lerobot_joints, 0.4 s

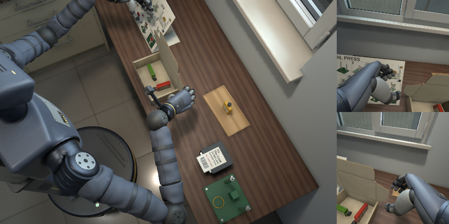R joints 38 58 -49 131 23 -66 93, 521 -174 909, 32 43 -84, 93 -31 19, 44, tips 15 17 125, 21 76 125, 4 77 125, -12 77 121, -28 79 109. L joints 39 29 -16 89 58 -70 35, 650 181 923, 3 -67 -74, -100 -4 0, 44, tips 15 -18 125, 21 -76 125, 4 -76 125, -12 -77 122, -28 -79 110. Torso joints 629. Camera 196 -475 1976, 21 24 -95, 75 -66 0
{"right_j1.pos": 38.3, "right_j2.pos": 58.4, "right_j3.pos": -49.0, "right_j4.pos": 131.3, "right_j5.pos": 23.3, "right_j6.pos": -65.8, "right_j7.pos": 92.9, "right_grip.pos": 46, "right_thumb_x.pos": 14.5, "right_thumb_y.pos": 17.3, "right_thumb_z.pos": 124.8, "right_index_x.pos": 20.8, "right_index_y.pos": 75.9, "right_index_z.pos": 125.4, "right_middle_x.pos": 4.0, "right_middle_y.pos": 76.6, "right_middle_z.pos": 125.2, "right_ring_x.pos": -12.5, "right_ring_y.pos": 76.9, "right_ring_z.pos": 121.2, "right_little_x.pos": -27.7, "right_little_y.pos": 78.9, "right_little_z.pos": 109.0, "left_j1.pos": 39.5, "left_j2.pos": 28.8, "left_j3.pos": -15.6, "left_j4.pos": 89.1, "left_j5.pos": 58.2, "left_j6.pos": -70.1, "left_j7.pos": 34.5, "left_grip.pos": 46, "left_thumb_x.pos": 15.3, "left_thumb_y.pos": -17.7, "left_thumb_z.pos": 124.5, "left_index_x.pos": 20.9, "left_index_y.pos": -76.5, "left_index_z.pos": 125.4, "left_middle_x.pos": 4.1, "left_middle_y.pos": -76.3, "left_middle_z.pos": 125.1, "left_ring_x.pos": -12.4, "left_ring_y.pos": -77.4, "left_ring_z.pos": 121.7, "left_little_x.pos": -27.7, "left_little_y.pos": -78.6, "left_little_z.pos": 109.5, "t1.pos": 628.9}

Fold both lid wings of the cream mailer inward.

{"right_j1.pos": 37.1, "right_j2.pos": 52.9, "right_j3.pos": -44.7, "right_j4.pos": 127.1, "right_j5.pos": 22.5, "right_j6.pos": -73.0, "right_j7.pos": 109.9, "right_grip.pos": 46, "right_thumb_x.pos": 14.6, "right_thumb_y.pos": 17.3, "right_thumb_z.pos": 124.8, "right_index_x.pos": 20.7, "right_index_y.pos": 75.4, "right_index_z.pos": 125.4, "right_middle_x.pos": 4.3, "right_middle_y.pos": 76.8, "right_middle_z.pos": 125.3, "right_ring_x.pos": -12.4, "right_ring_y.pos": 77.1, "right_ring_z.pos": 121.2, "right_little_x.pos": -28.0, "right_little_y.pos": 78.5, "right_little_z.pos": 109.0, "left_j1.pos": 39.3, "left_j2.pos": 25.7, "left_j3.pos": -18.1, "left_j4.pos": 89.5, "left_j5.pos": 53.9, "left_j6.pos": -68.5, "left_j7.pos": 37.6, "left_grip.pos": 46, "left_thumb_x.pos": 15.4, "left_thumb_y.pos": -17.4, "left_thumb_z.pos": 124.5, "left_index_x.pos": 20.9, "left_index_y.pos": -76.5, "left_index_z.pos": 125.0, "left_middle_x.pos": 4.1, "left_middle_y.pos": -76.5, "left_middle_z.pos": 125.1, "left_ring_x.pos": -12.4, "left_ring_y.pos": -77.2, "left_ring_z.pos": 121.7, "left_little_x.pos": -27.5, "left_little_y.pos": -78.6, "left_little_z.pos": 109.7, "t1.pos": 629.5}
